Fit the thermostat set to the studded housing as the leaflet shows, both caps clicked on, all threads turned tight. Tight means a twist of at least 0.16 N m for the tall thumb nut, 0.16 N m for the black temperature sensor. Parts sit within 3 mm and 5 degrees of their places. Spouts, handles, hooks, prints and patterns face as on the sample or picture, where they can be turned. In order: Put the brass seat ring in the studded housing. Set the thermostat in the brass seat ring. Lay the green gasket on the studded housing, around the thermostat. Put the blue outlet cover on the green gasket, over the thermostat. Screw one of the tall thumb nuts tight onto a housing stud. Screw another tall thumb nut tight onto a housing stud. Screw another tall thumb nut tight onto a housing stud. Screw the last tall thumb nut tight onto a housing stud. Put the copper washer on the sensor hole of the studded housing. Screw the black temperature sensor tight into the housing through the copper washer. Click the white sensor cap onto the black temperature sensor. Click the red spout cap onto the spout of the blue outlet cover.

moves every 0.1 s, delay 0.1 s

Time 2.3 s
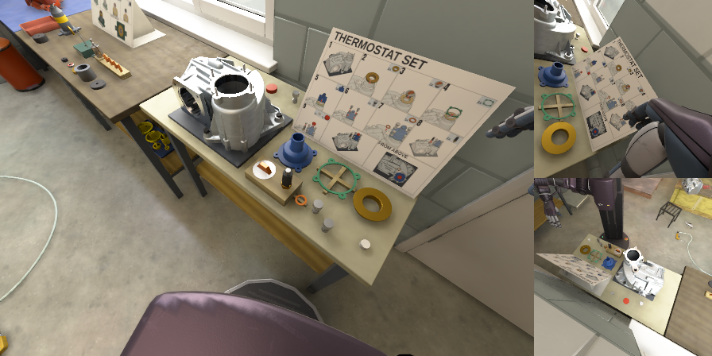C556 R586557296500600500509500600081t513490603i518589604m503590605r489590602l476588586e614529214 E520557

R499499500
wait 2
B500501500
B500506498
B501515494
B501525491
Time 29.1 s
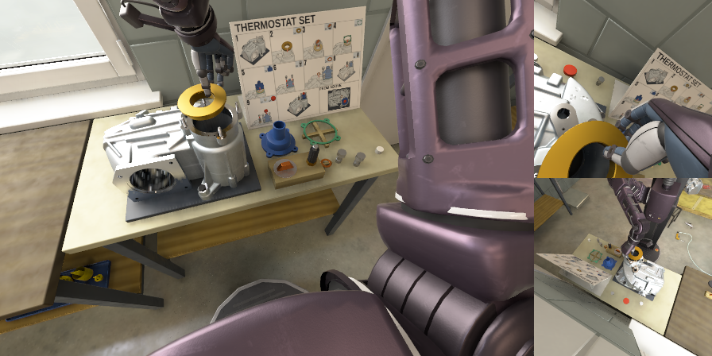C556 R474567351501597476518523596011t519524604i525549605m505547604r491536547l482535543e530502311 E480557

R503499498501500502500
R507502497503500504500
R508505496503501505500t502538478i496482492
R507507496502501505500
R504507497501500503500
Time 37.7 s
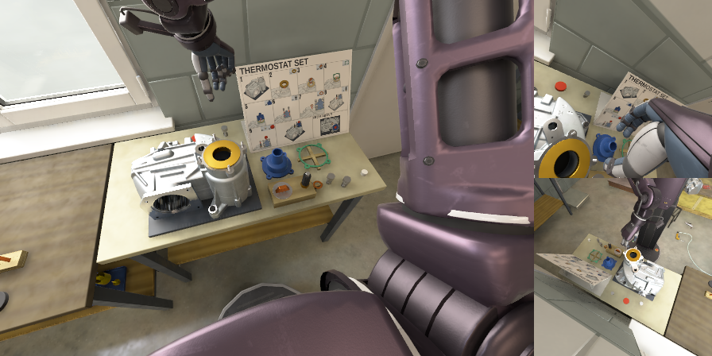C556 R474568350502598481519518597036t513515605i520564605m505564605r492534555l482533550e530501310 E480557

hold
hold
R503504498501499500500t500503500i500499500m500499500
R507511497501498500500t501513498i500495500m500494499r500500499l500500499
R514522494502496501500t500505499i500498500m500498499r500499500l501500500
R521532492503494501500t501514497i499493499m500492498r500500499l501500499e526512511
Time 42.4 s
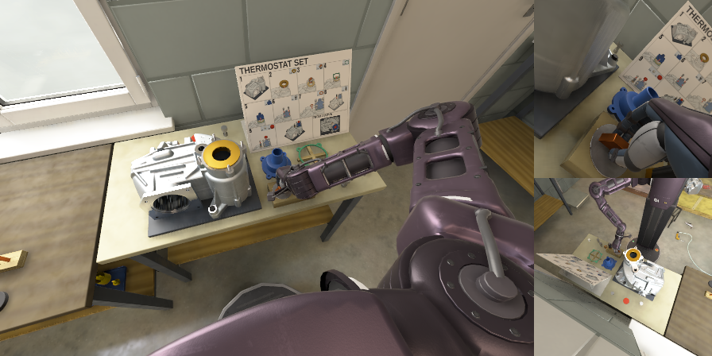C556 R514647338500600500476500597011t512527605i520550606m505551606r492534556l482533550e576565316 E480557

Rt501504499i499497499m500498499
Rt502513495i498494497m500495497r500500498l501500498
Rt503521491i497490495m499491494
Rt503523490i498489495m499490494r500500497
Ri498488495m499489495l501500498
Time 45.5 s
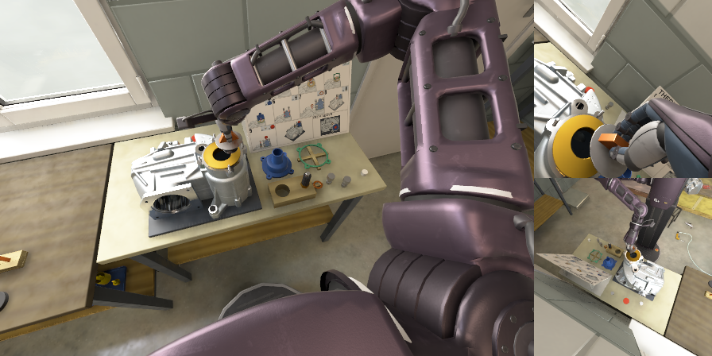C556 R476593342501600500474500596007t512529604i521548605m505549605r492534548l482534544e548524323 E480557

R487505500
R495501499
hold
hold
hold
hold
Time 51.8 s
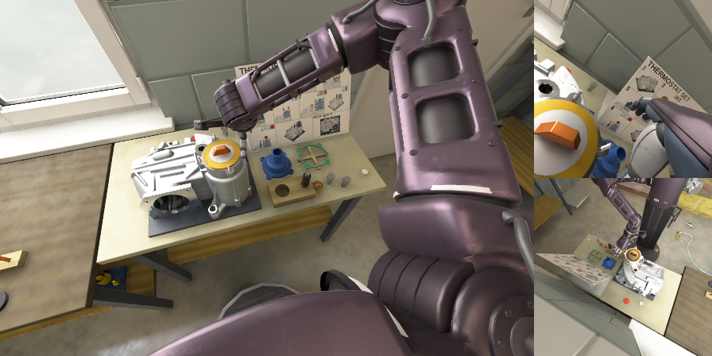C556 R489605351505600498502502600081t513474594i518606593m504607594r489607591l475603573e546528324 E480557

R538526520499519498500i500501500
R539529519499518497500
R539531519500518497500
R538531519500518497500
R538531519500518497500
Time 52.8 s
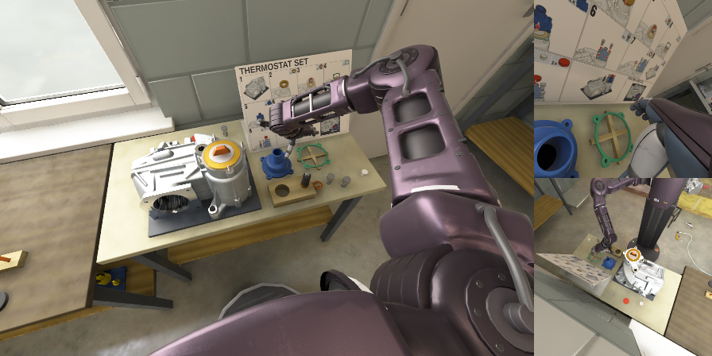C556 R529636371510599490563502578081t513472593i518607593m504606594r489607591l475603573e555549326 E480557

R533527517500516497500e491524500
R529523515501514497500e488522500
R521516511501510498500
R514511506501506498500
R506505502
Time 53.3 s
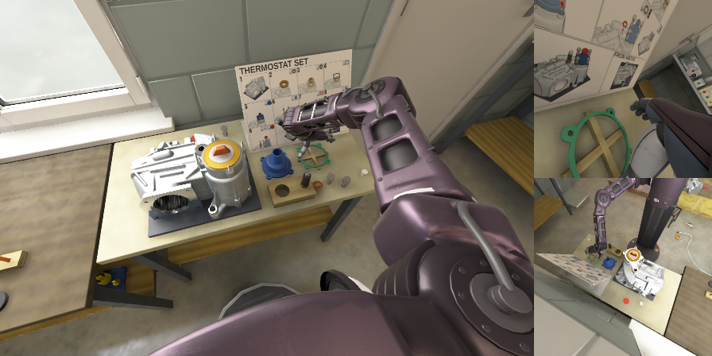C556 R544648379511599487580499560081t513472593i518607593m504606594r489607591l475603573e551562326 E480557

hold
hold
hold
R500498499500501500500
R500499499
R499504499
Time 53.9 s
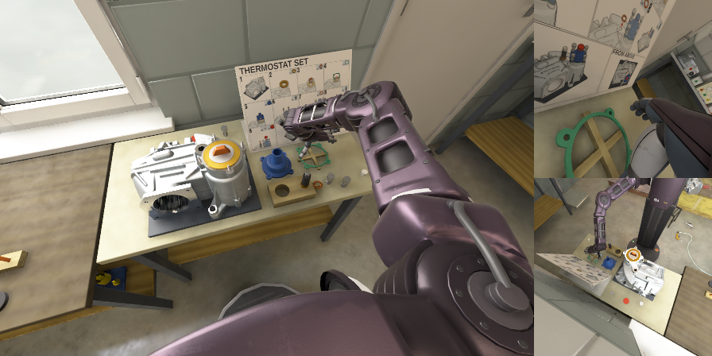C556 R545649379512598487581498559081t513472593i518607593m504606594r489607591l475603573e550563326 E480557

R499509499
R499514499e497516497
R500516499e497519496
R500516499
R499512499
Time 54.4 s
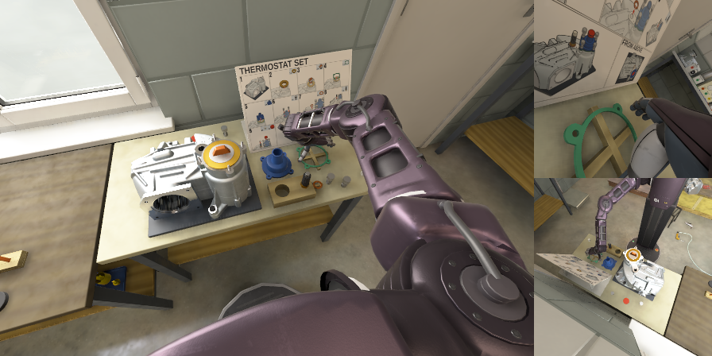C556 R545655379512598487581498559081t513472593i518607593m504606594r489607591l475603573e549569325 E480557

R499506499
hold
R500499499
Rt500504502i500492505m500495504r500495504l501496504
Rt500510507i500488508m500489508r500489508l501491509
Rt500511507i500492505m500489508r500489508l501491508
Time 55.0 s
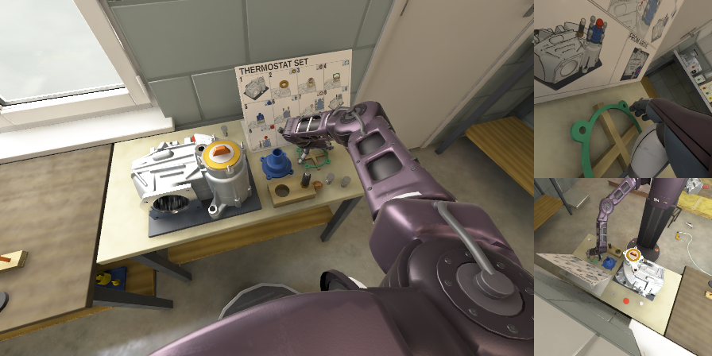C556 R545658379512598487581498559081t513474594i518603596m504604596r489605593l476601575e547572324 E480557

Rt500509505i500495503m500496503r500495503l501496503
Rt500499499i500498501m500501499r500495503l500495503
Ri500495502m500499499
Rt500503501i500493503m500497501
Rt500507503
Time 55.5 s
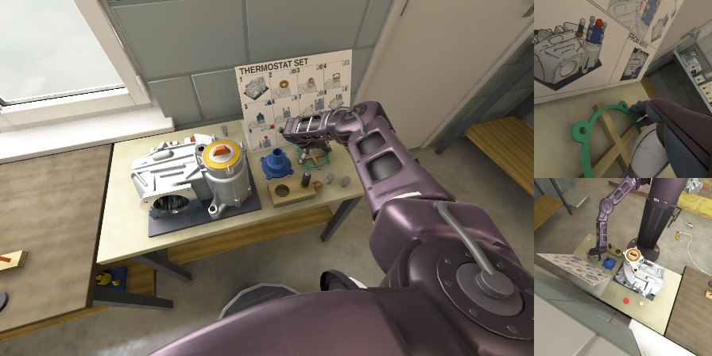C556 R545658379512598487581498559081t513476596i518598599m504598600r489595600l476591583e547572324 E480557

hold
Rt500508503i499491504m500494502r500496502l500498502
Rt499506502r500497501
Rt498504502i499489505m500493502r501496501
hold
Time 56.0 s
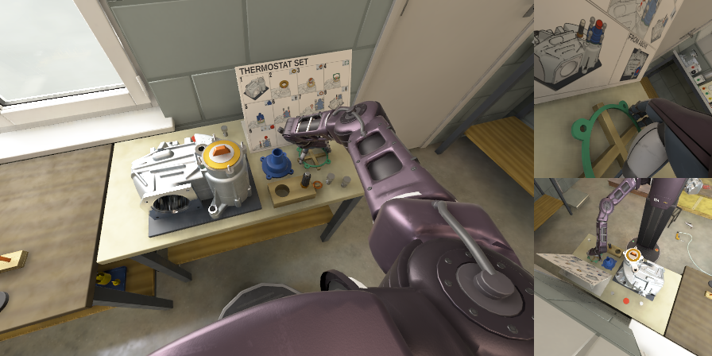C556 R545658380512598487581498559081t514481599i518599599m503598601r489595600l476589585e547572324 E480557

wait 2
R499497499t497506502i500490504r501499500
R499493499
R500488499
R500485499
R500485499
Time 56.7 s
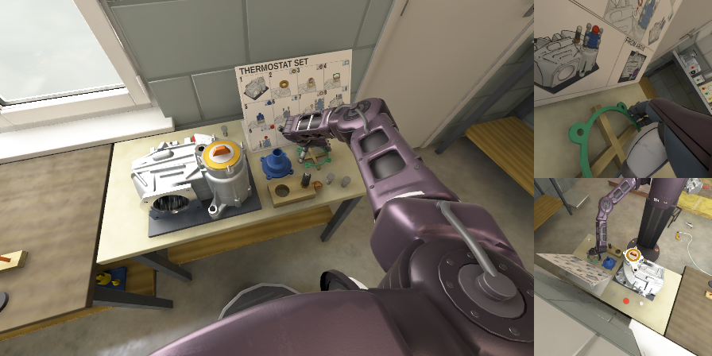C556 R545655379512598487581498559081t512480598i518597600m503597601r490594600l476589585e549570324 E480557

R499488499
hold
R499497499t500506502
hold
hold
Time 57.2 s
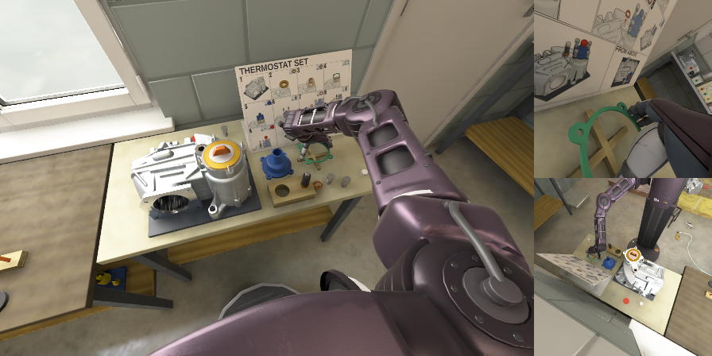C556 R545651379512598487581498559081t512480598i518597600m503597601r490594600l476589585e551567325 E480557

R500499499
R498497498500499500500
R494492496500498500500
R487483492500495501500
R478474488501492501500e509474502
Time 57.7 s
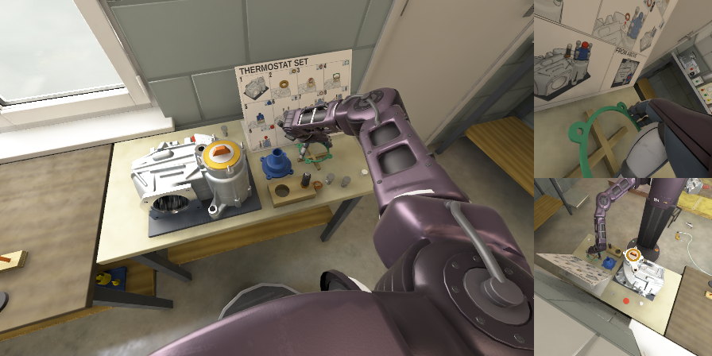C556 R544650379512598487580498560081t513480598i518597600m503597601r490594600l476589585e551565325 E480557

R471466484501489502500t498505501i498491503m501495501r500498501
R466461482500488502500
R465458481500487501500
R464457481501487501500t497503501i499490504m501494502r501496501
R463457480501486502500e493461500
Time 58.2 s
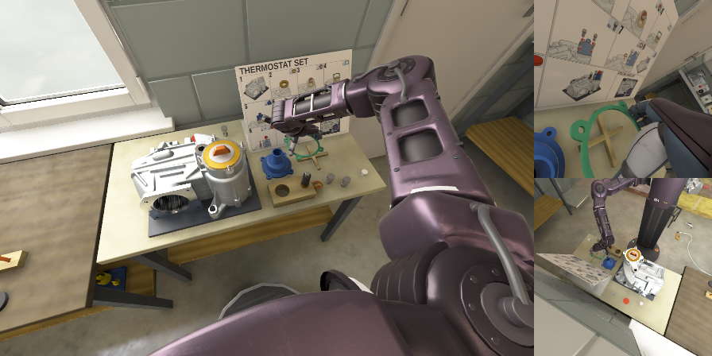C556 R530633372511599491568499574081t514481599i518598599m504598601r489595600l476589585e556552326 E480557

R464458480500487502500e485453499
R464457481500487501500e484456497
R464457481500487501500t497504501r501498501e483461495
R464458481500486501500e483463493
R464458480501486501500e481461490
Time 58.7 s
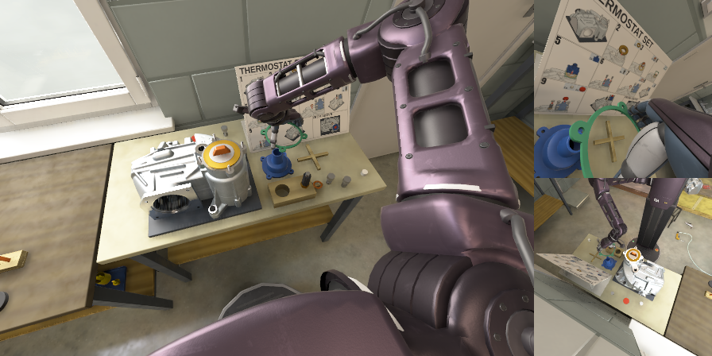C556 R512611363510599495548499588081t513480598i518598600m504597601r489594600l476589585e550531325 E480557

R462462479501486501500e481465489
R458469477501485500500e479475491
R454482476500483500500r500496501e476487495
R452498475501483500500e471497499
R453511475501483501500e467505502
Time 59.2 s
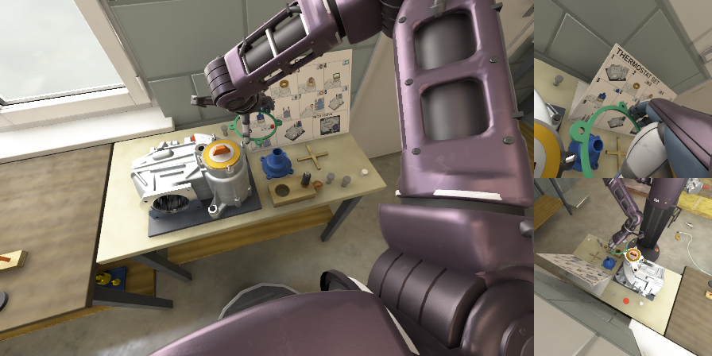C556 R491594352510599499523498597081t513481598i518598600m504597601r490594600l476589585e539516321 E480557

R457518478501485501500e467509502
R466518482500488501500
R477513487500492500500
R487507492500495500500
hold
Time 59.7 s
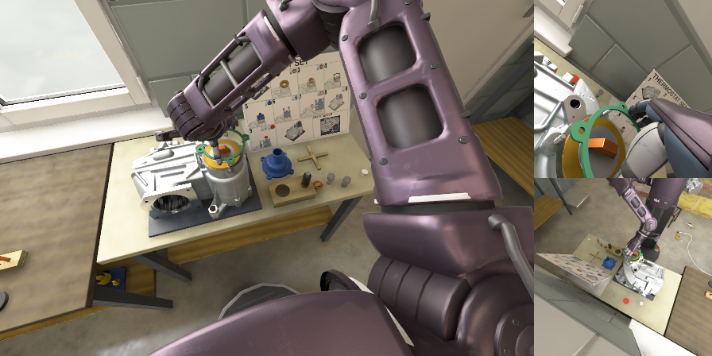C556 R472601343510599503500497600081t513481598i518598600m504597601r489594600l476589585e525520321 E480557

hold
hold
R499502499501500498500
R499505498501500496500
R499506498501500496500
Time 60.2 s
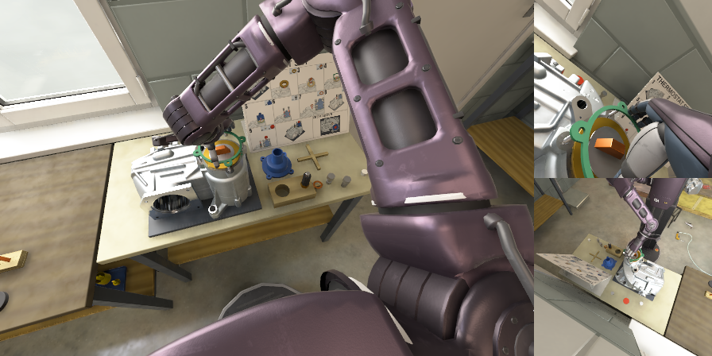C556 R471602342510599503498497600081t513481598i518598600m504597601r489594600l476589585e523521321 E480557

R499505499500500498500
R499504499
R500505499
R500507499
R500508499t498503501i499490504r502497501
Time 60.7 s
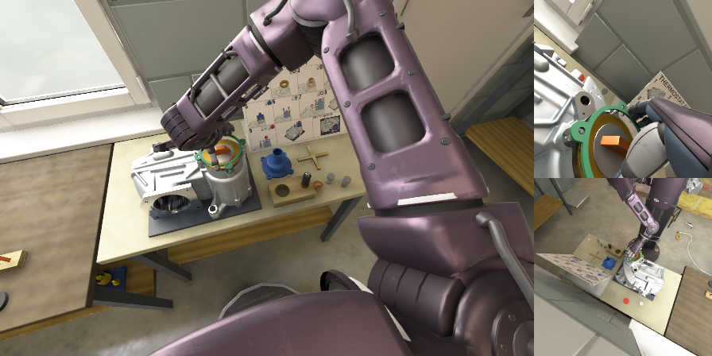C556 R471605342514599504497497600081t513481598i518598600m504597601r489594600l476589585e521523321 E480557

R499508499
R499507499t501502501i499492503m500496501r501498501
R500505499t499501500i500498501m500499500r500499500
R500502499t500499499i500501499m500501499r499501499l500501499
Rt500497498i500503497m500504497r499503498l500503498
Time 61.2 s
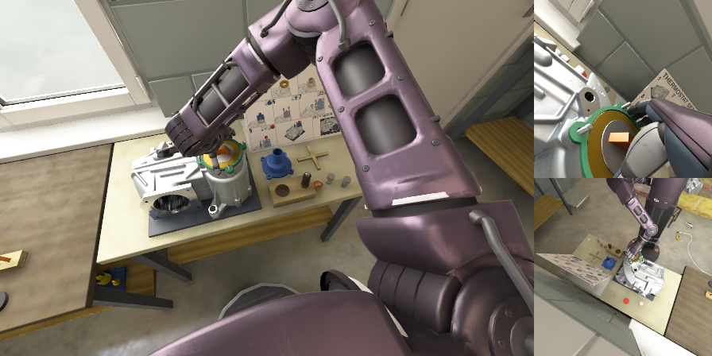C556 R471609342514599504497497600081t514480598i518598600m504597601r490594600l476589585e520525322 E480557

Rt500495496i500505496m500505496r500505497l500505496
Rt498492493i499510492m500509493r500512492l499512490
Ri500507494m500506495r501509494
Rt499498498i500503498r500507495l499508493
hold
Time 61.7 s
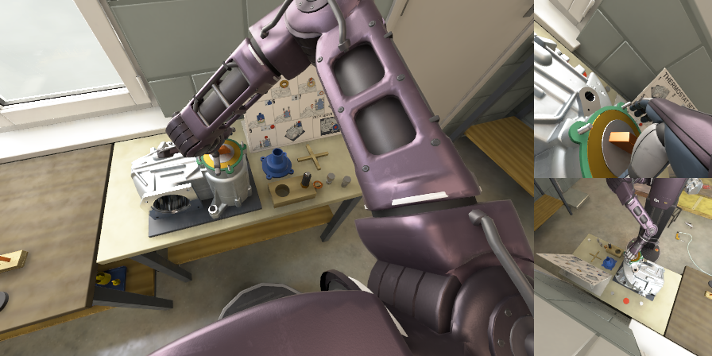C556 R471609342514599504498497600081t512472592i518607592m504606595r489605593l475599576e520526322 E480557

Ri500499501r500501499
hold
hold
R499495499
R499491499
R500484499
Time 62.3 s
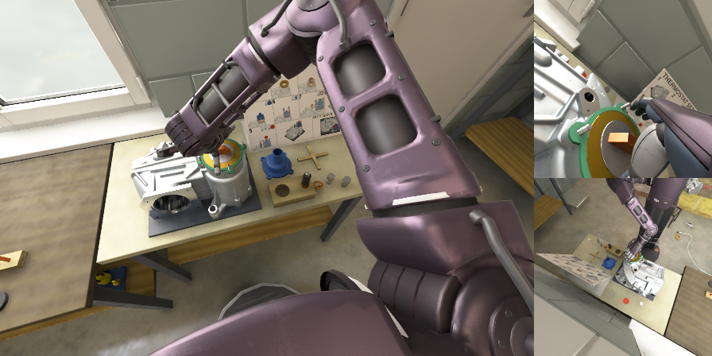C556 R471608342514599504497497600081t512472592i518606593m504607594r489607591l475602574e520525322 E480557

R500480498
R500482498e503486495
R499487499
R499493499
hold
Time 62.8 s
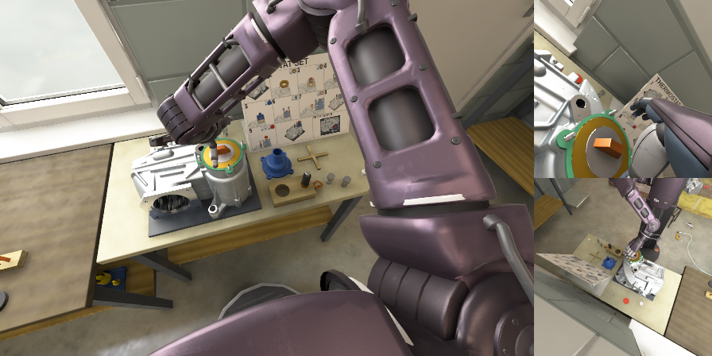C556 R471601342514599504497497600081t512472592i518606593m504607594r489607591l475602574e522520321 E480557

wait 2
Rt500501501i500499501
Rt500504504i501495505m500497503r500493503l501499501
Rt502509507i501489508m501492506r500465507l502483512
Rt502513509i502486509m501487509r501434487l504452513
Rt502513507i501487507m501486508r502438466l507435489
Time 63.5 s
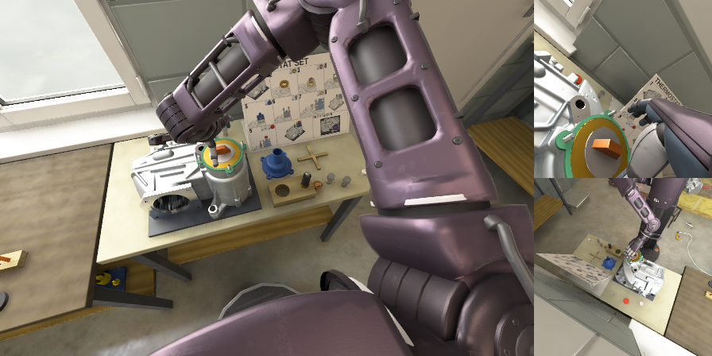C556 R471600342514599504497497600081t513478597i519599599m504602598r489585598l476592582e522519320 E480557

Rm501490506r502464460l505450465
Rt499505502l504478465
Rt498502501l501496484
Rr500500496l501500498
Rr500500498l500500498
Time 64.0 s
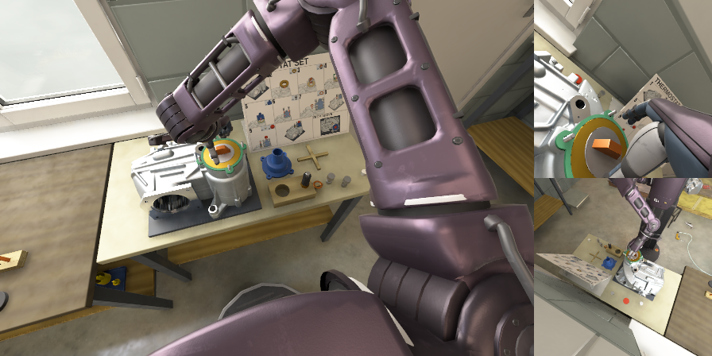C556 R471600342514599504497497600081t513489603i520589604m505590605r492534557l482532553e522519320 E480557

R502499501t500512501i500485501m500488499l500501497
R507498504
R515495509500499501500t500513501i500487501m500489500l500500499
R525492516499499503500t500505500i500496500m500494500
R534492523499498504500t500505500m500495500
R541496527499498504500t500505500i500498500m500498500l500500499
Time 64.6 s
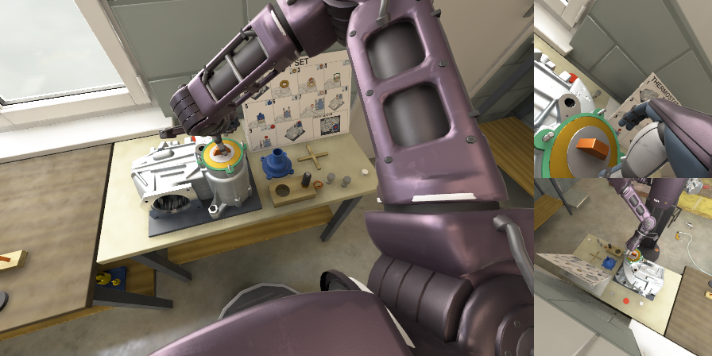C556 R477599346512599503497497600060t513503605i520573606m505577605r492534555l482533550e530518321 E480557

R541506527499498503500t500503500i500499500m500498500l501500500e552516504
R537520525499499503500t500504500i500498500m500497500e550532506
R532532522500499503500t500499500i500501500m500499500e543542506
R527540519500499503500t500499500e537548504
R524544517500499503500e527547502
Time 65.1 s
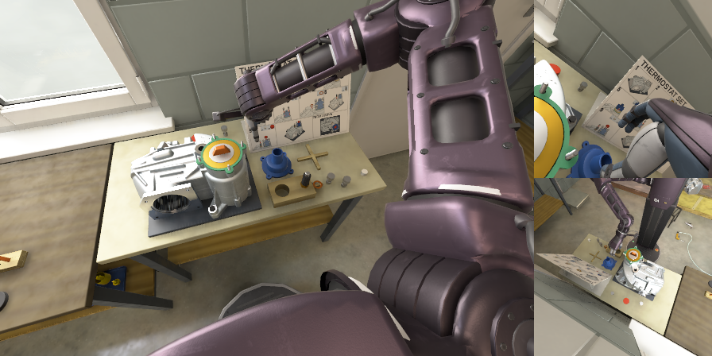C556 R496605359506600501494499600052t513507604i519572606m505572605r492534555l483533550e554529323 E480557

R523545515500499503500e522545499
R522543514500498502500e520539497
R521539513500499502500e513530496
R516531510500499502500e507520497
R510521507e504513498
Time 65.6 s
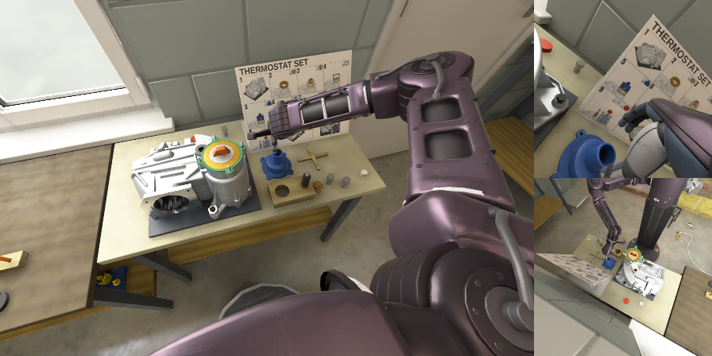C556 R508628367501600501492500600054t513506605i520573606m505573605r492534555l483533550e565550323 E480557

R505511503e502505499
R502505500500500501500
hold
hold
hold
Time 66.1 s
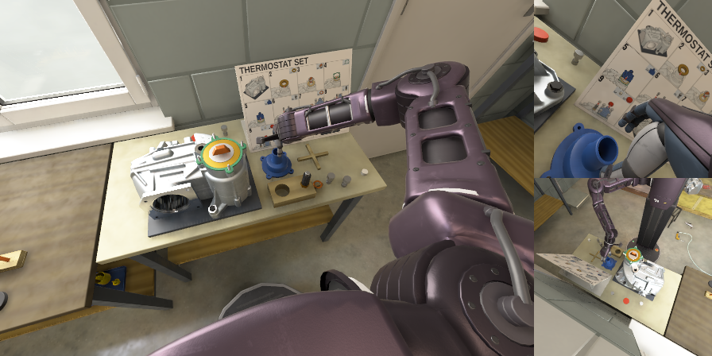C556 R511633370499600500491500600054t513506605i520573606m505573605r492534555l483533550e566553322 E480557

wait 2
R499505499
R499511499
R499516499
R499518500
R499517499
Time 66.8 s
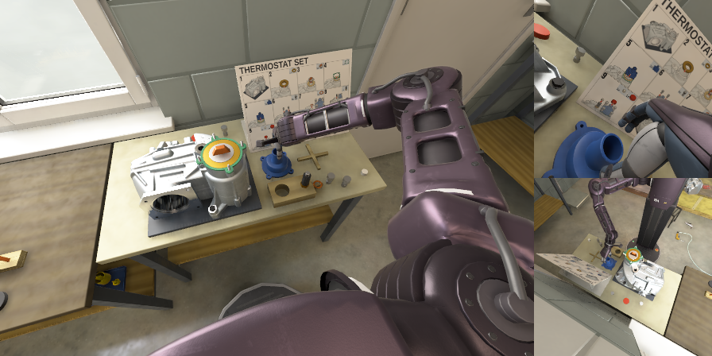C556 R511637370499600500491500600054t513506605i520573606m505573605r492534555l483533550e565556323 E480557

R499514499
R499507499
hold
R500499499
Rt500506500i500495500m500494500
Rt500512500i500489500m500488500
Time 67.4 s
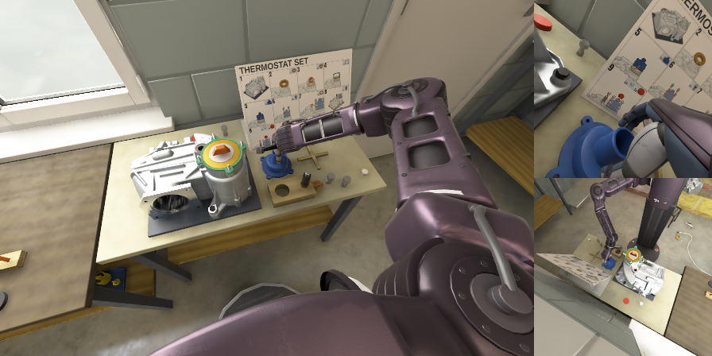C556 R510643370499600500491500600054t513506605i520573606m505573605r492534555l483533550e563560323 E480557

R500499499500500499500t500512500i500489500m500488500
Rt500503500i500496500m500496500
Rt500504499i500499499m500499499r500500499l500500499
Rt500508498i500498499m500498499r500500497l500500498
Rt500505499i500499499m500499499
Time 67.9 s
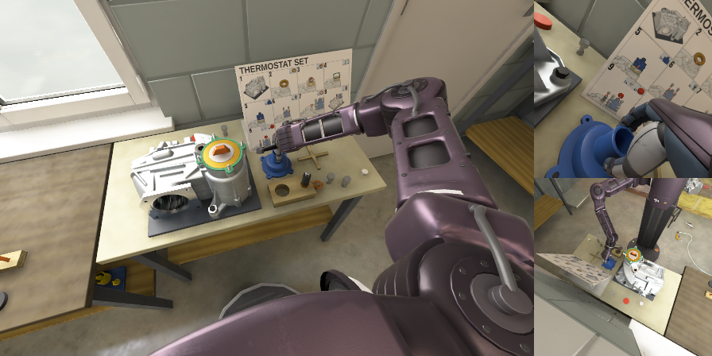C556 R511643370500600500491500600034t513516604i520563605m505562605r492534555l483533550e563560323 E480557

Rt500505499m500499500l500500498
Rt501506499i500499500m500498500r500500498l500500498
Rt501508499i500497500m500497500r500500498
Rr500500498l501500498
Rt501510499i500495500m500494499r500500498
Rt501511498i499494499r500500498l500501498
R499498499m500493498r500500498
R499493499t501512498i499493499r500501498l500500498
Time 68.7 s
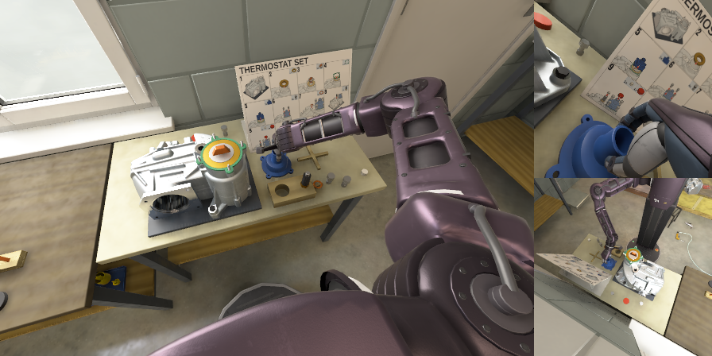C556 R511643370500600500491500600032t513517604i520562605m505561605r492534550l482533545e563560323 E480557

R499485499l500501498
R498472498500498500500t501514497m499493498e507482499
R495460495500496500500t501515497i500492499m499492498r499501499e510474498
R492449493501493500500l500501500
R489445491500490500500
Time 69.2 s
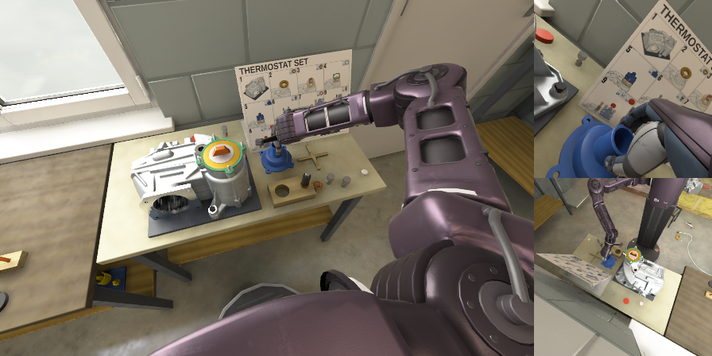C556 R509631369500600500487500599031t513517605i520562606m505561605r492535548l482535543e566554322 E480557

R488442491500488500500r500501499e510466494
R488443491500488500500e508465493
R488442491500489500500
R488443490500489500500
R487443490500488500500
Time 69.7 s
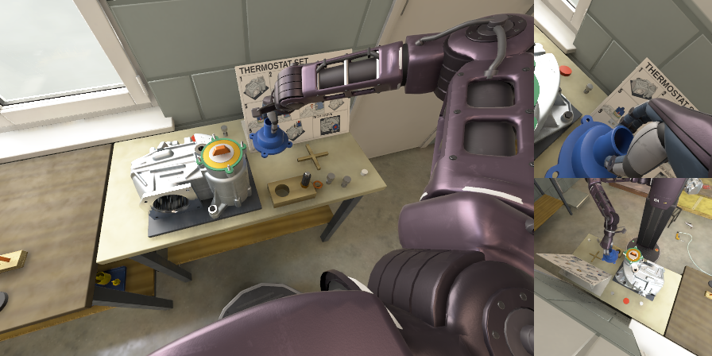C556 R504603365500600501468499595031t513517605i520561606m505560605r491536547l482535543e571537319 E480557

R486444489500487500500
R480452485500485500500e498477494
R474464481500483500500e492481498
R468479478500481500500e488488502
R467492476500481500500e485494505
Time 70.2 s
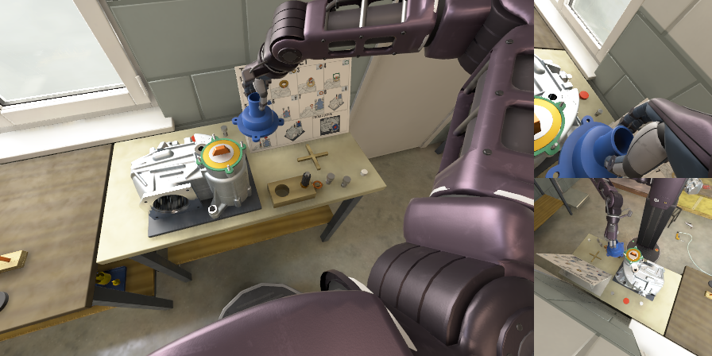C556 R494580358500600501444499583031t513517605i520561606m505560605r491536547l482535543e571526316 E480557

R466501475500480500500e483498507
R466505475500480500500e482501508
R466510475500481500500e480504509
R469512477500483500500e479506509
R477511482500486500500e484503506
